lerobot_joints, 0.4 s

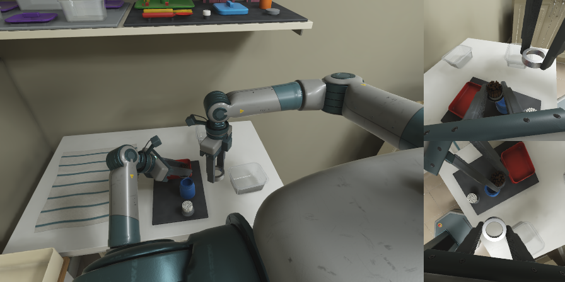R joints 80 10 -93 95 -100 86 -143, 555 47 163, 0 0 -100, 74 -67 0, 58. L joints 20 14 -1 102 -123 90 -48, 634 146 126, 32 -69 -64, -91 -42 0, 36. Torso joints 764. Camera 10 206 762, 75 -20 -63, -25 -97 1
{"right_j1.pos": 80.2, "right_j2.pos": 10.4, "right_j3.pos": -93.3, "right_j4.pos": 94.9, "right_j5.pos": -100.0, "right_j6.pos": 85.8, "right_j7.pos": -142.6, "right_grip.pos": 45, "left_j1.pos": 19.8, "left_j2.pos": 13.6, "left_j3.pos": -1.1, "left_j4.pos": 102.0, "left_j5.pos": -122.8, "left_j6.pos": 90.3, "left_j7.pos": -48.2, "left_grip.pos": 28, "t1.pos": 763.8}

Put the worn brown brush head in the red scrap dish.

{"right_j1.pos": 80.3, "right_j2.pos": 10.4, "right_j3.pos": -93.3, "right_j4.pos": 94.9, "right_j5.pos": -100.0, "right_j6.pos": 85.8, "right_j7.pos": -142.6, "right_grip.pos": 38, "left_j1.pos": 21.5, "left_j2.pos": 8.6, "left_j3.pos": -0.4, "left_j4.pos": 100.0, "left_j5.pos": -138.5, "left_j6.pos": 81.8, "left_j7.pos": -36.5, "left_grip.pos": 0, "t1.pos": 763.4}
